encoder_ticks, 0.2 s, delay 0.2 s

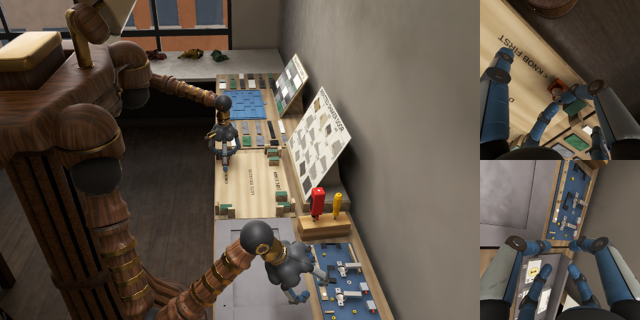R joints 72 27 -58 130 38 -104 43, 634 -352 207, 55 16 -82, 75 -52 40, 56, tips 0 -38 178, 37 0 179, 0 38 179, -38 0 179. L joints 102 77 -110 125 67 -81 27, 411 522 60, 0 0 -100, -100 1 0, 14, tips 0 15 163, 120 0 176, -1 -18 164, -126 0 173. Torso joints 401. Base. Camera 408 -1020 1097, 4 82 -57, 100 -5 -1
2863,2350,1384,3531,2481,862,2532,56,0,-38,178,37,0,179,0,38,179,-38,0,179,3207,2920,791,3469,2810,1123,2350,14,0,15,163,120,0,176,-1,-18,164,-126,0,173,401,0,0,2048

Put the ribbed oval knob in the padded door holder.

2864,2349,1384,3532,2481,862,2532,56,0,-38,178,37,0,179,0,38,179,-38,0,179,3208,2910,777,3459,2794,1132,2347,0,0,10,159,120,0,176,-2,-8,157,-129,0,171,401,0,0,2048
